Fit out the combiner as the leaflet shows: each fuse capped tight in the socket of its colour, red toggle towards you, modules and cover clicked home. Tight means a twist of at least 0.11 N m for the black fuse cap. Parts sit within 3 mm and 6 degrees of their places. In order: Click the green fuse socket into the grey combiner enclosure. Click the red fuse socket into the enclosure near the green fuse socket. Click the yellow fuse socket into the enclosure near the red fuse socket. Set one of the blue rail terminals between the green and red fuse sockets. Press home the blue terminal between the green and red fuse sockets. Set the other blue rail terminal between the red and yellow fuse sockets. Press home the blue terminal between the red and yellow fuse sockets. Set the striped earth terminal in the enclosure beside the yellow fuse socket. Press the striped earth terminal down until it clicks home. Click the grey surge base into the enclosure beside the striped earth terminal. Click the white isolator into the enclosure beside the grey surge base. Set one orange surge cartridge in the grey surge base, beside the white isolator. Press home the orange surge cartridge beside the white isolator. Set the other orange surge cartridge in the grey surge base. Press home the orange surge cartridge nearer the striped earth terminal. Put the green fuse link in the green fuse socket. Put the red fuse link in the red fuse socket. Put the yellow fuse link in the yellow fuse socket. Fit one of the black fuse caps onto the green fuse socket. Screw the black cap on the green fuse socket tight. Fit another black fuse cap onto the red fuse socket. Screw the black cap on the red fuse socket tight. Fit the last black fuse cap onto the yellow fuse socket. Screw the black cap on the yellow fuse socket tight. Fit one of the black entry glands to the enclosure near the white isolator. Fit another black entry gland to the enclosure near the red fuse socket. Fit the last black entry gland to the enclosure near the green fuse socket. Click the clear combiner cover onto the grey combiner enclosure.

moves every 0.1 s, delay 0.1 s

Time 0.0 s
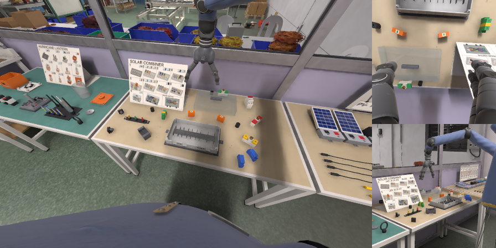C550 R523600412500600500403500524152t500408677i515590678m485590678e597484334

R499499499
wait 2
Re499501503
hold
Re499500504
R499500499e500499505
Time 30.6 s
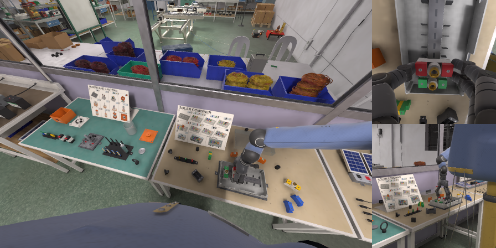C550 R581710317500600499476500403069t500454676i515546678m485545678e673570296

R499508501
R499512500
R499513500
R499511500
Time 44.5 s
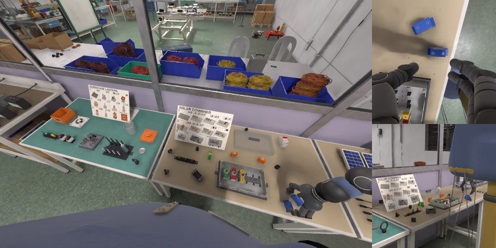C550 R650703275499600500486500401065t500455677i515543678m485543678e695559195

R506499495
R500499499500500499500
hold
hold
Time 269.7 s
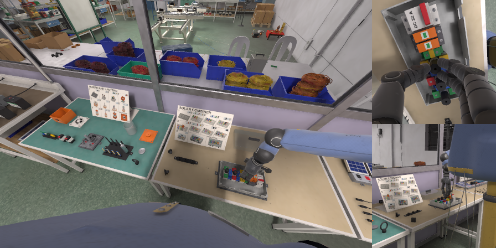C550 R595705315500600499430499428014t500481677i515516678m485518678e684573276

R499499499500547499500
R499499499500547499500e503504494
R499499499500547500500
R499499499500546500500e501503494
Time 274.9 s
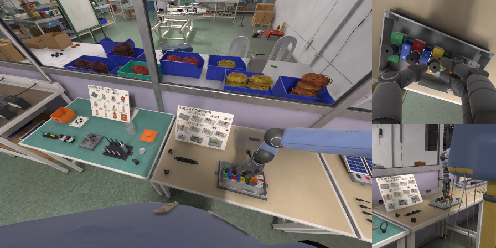C550 R594704315500600500597500523025t500475677i515523678m485523678e683566281

R499502499500478500500t500506499i500495500m500496500
R499503499500491500500
R498502499t500506500i500495500m500496500
Rt500499500i500495500m500496500
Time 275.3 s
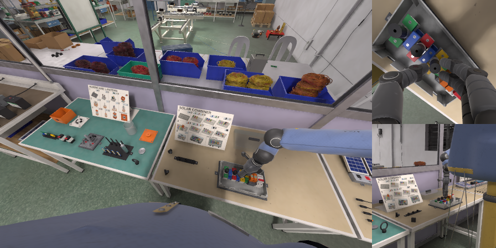C550 R594705315500600499588501548018t500479677i515519678m485520678e682567281

Rt500501500i500499500m500500501
Rt500504498i500496499m500497499
Rt500510496i500494497m500494497
R499499499500506499500t500513495i500492496m500491496
R499499500500517499500i500492497e501500499
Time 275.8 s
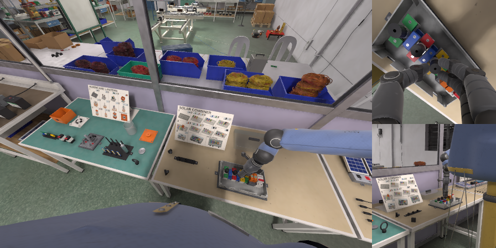C550 R594705315500600500588500547015t500480676i515517678m485518678e682567281

R499499500500529500500m500493498
R499499500500539500500t500511496
R499499500500545499500e502504496
R499499500500546499500
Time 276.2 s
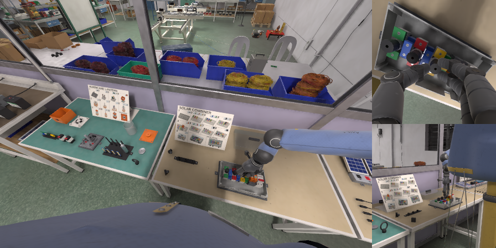C550 R594705315500600499600500500014t500481676i515517678m485518678e682568280

R499499500500546499500
R500499500500547500500e502504493
R500499500500547500500
R500499499500546499500
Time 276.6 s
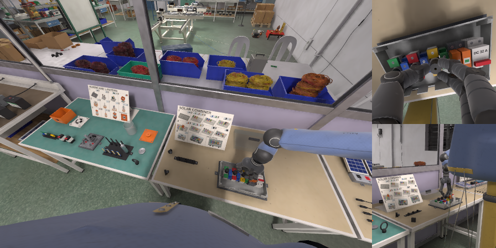C550 R594705315500600499575500434014t500481676i515517678m485518678e683570279

R500499499500546499500e502505494
R499499499500546499500
R499499499500547499500e502504495
R499499499500547500500
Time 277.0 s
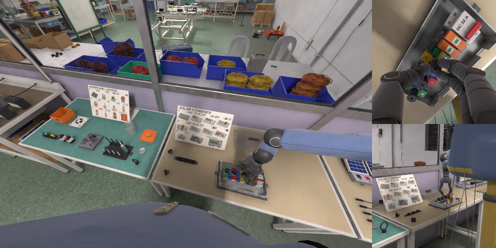C550 R594706315500600499514499401014t500481676i515517678m485518678e683572277

R499499499500546500500e503503493
R499499498500546499500
R499499499500546499500
R499499499500547499500e503503494
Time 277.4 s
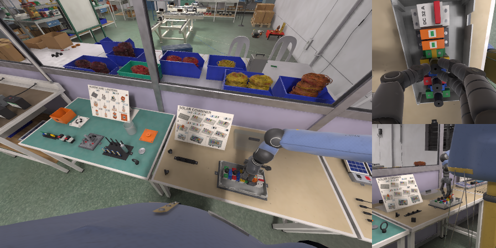C550 R595705315500600499446499416014t500481676i515517678m485518678e684574276

R499499499500547500500
R499499499500546500500
R499499498500546499500e502503495
R499499499500547499500
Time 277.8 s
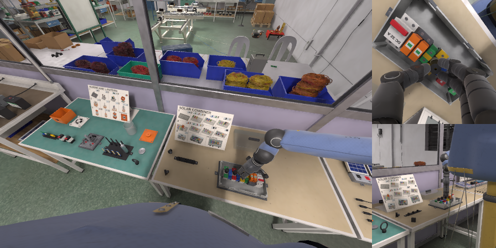C550 R595706315500600499404500472014t500481676i515517678m485518678e684576274

R498499499500547499500
R498499499500546499500e503503495
R499499499500546500500
R498499499500547500500
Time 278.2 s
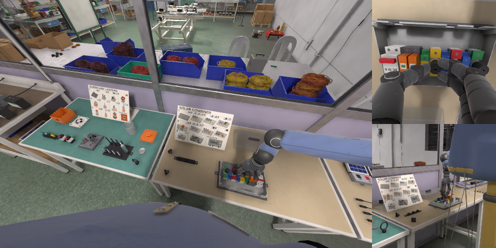C550 R595706315500600499409501541014t500481676i515517678m485518678e684577273

R498499499500547499500e503502495
R498499500500546499500
R498499500500546499500
R498499500501546499500e502503495
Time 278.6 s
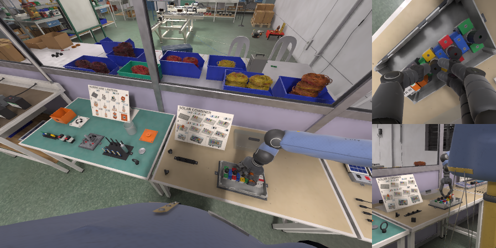C550 R594706314500600499458501591014t500481676i515517678m485518678e684580272

R499499500501539500500
R499499500500530500500t500508497i500494498m500494498
R499498500500517500500t500503499i500498499m500498499
R499498500500506500500t500499500i500501500m500501500
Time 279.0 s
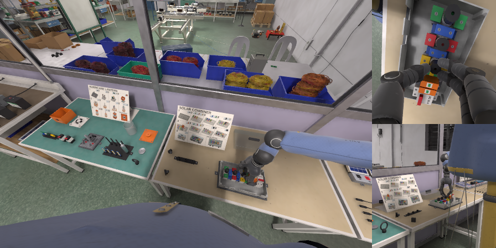C550 R594706314500600499510501599015t500481676i515517678m485518678e685580271

Rt500498500i500502500m500502500
Rt500497500i500503500m500503500
Ri500503500m500503500
Rm500502500
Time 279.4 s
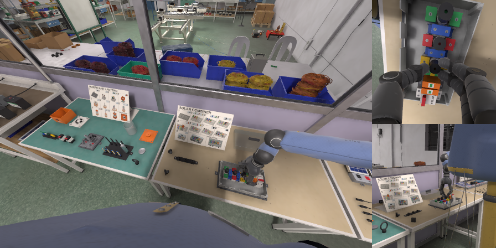C550 R594706314500600499513501599020t500477676i515519678m485521678e685580271

Ri500503500
Rm500501500
Rt500499500
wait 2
R499498500500488500500
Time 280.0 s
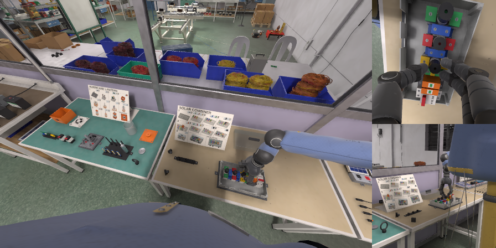C550 R594706314500600499512501599024t500476676i515523678m485523678e685580271

R499497500500475500500
R499496500500465500500e501495500
R499496499500457500500e502491501
R499496499500453500500
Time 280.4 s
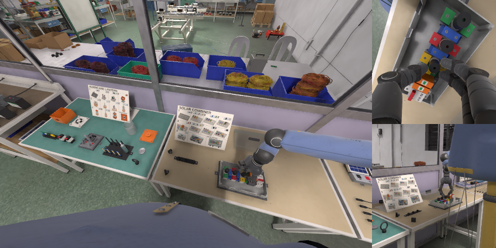C550 R594705314500600499462501593025t500476676i515523678m485523678e685578272

R499496500500452500500
R500497499500453500500
R500498500500453500500e501496499
R499499500500453500500
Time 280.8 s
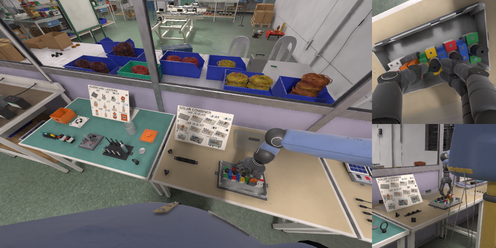C550 R595704315500600499410500544025t500476676i515523678m485523678e685577273

R498499500500453500500e501495501
R499498500500452500500
R499498500500452500500
R499499500500453501500e501494499
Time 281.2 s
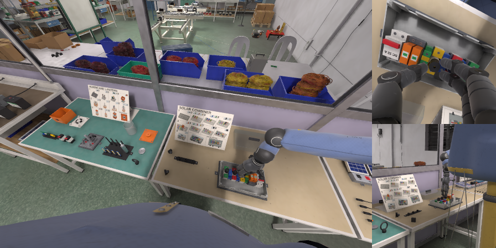C550 R595704315500600499404500473025t500476676i515523678m485523678e684575274

R499499500500453501500
R499498500500453500500
R498499499500453500500
R498499500500452500500e500495502
